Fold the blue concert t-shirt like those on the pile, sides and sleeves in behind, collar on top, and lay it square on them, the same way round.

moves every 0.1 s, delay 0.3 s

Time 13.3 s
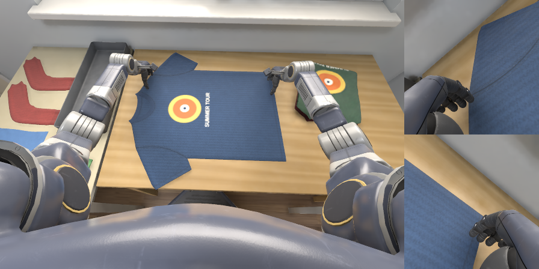C566 R584669390500600500506500600075t515502624i521592626m504592625r488593622l472594608e590605286 L431669400500600500494500400075t515498625i521408626m504408625r488407621l472406607e416607297 E503566

R500505499 L500505499
R501504499 L500504499
R500502499 L500502499
hold
hold
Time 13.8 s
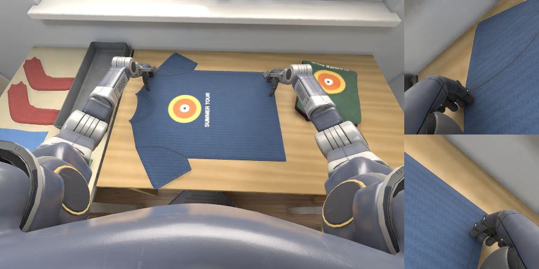C566 R585673391500600500506500600075t515502624i521592626m504592625r488593622l472594608e588606288 L431673400500600500494500400075t515498625i521409626m504408625r488407621l472406607e418608298 E503566

R501502499501500500500t500504500i500499500m500499500r500494500l500495502 L500502499501500500500t500496500i500501500m500501500r500506500l500505502
Rt500514500i500494500m500496500 L500502499502500500500t500485500i500507500m500504500l500506502
R500502498t501528499i500487500m500493500r500495500 Lt501470498i500514500m500508500r500505500
R500502499500500500500t502539494i500481499m500489499r500496500l500497500 Lt502458493i500521499m500512499r500504500l500504500
Rt502529495i500485499m500489499r500494500l500494500 L500503499t502468493i500518498m500513499r500507500l500507500
Rt501513497i500489499m500489500r500487500l500488500 Lt501485496i500513498m500513499r500514500l500513500
